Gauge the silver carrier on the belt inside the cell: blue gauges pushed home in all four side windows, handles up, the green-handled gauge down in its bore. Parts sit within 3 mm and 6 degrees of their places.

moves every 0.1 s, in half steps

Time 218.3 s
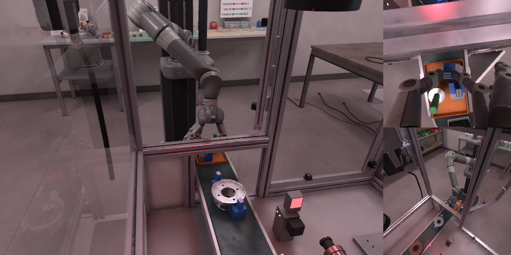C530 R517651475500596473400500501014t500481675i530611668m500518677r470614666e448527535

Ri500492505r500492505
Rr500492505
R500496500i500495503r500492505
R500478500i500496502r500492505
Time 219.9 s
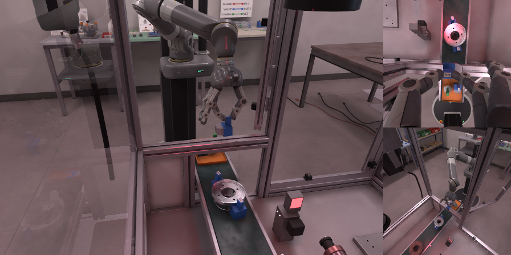C530 R533605453508596474402503483014t500481674i530597676m500518677r470594677e454517538

R568536409498482496500e559588429
R562558413498482496500
R555572421498482496500
R552580429498482496500
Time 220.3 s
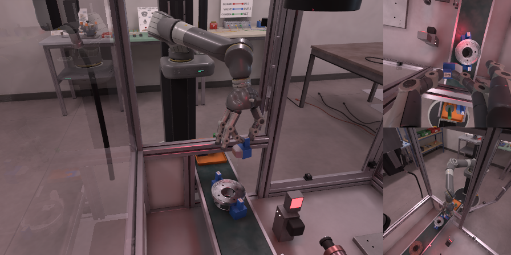C530 R547618435514596478405507469014t500481674i530597676m500518677r470594677e468538524

R547580435497482495500
R535576451495488496500
R523568470496494499500
R510548485
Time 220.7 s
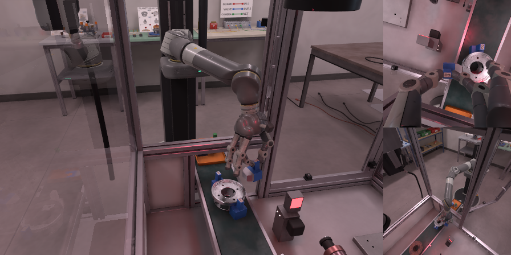C530 R554635426517596479408508461014t500481674i530597676m500518677r470594677e481555519

R502530494
R498512499
R500502500498500499500
hold
hold
